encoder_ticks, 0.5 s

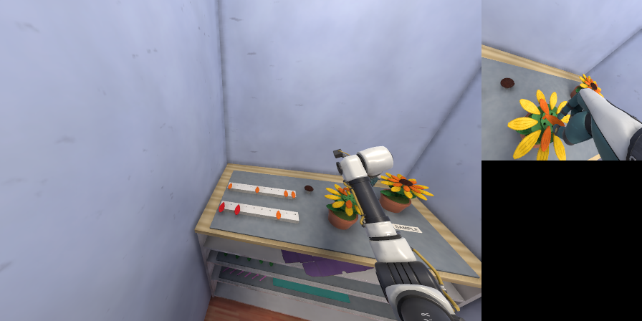R joints 34 42 88 13 -96 43, 502 -566 229, 2 0 -100, 59 -81 1, 4, tips 16 32 124, 16 59 126, 7 44 67, -10 41 59, -22 41 53. Torso joints 393. Base. Head -10 31. Camera 87 -22 678, 84 -14 -53, -17 -99 0
2439,2531,3050,2193,959,2537,4,16,32,124,16,59,126,7,44,67,-10,41,59,-22,41,53,393,0,0,2048,1936,2400

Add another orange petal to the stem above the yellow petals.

2354,2658,3023,2363,1081,2451,0,16,37,123,16,54,124,7,44,67,-10,41,59,-21,41,54,393,0,0,2048,1937,2400
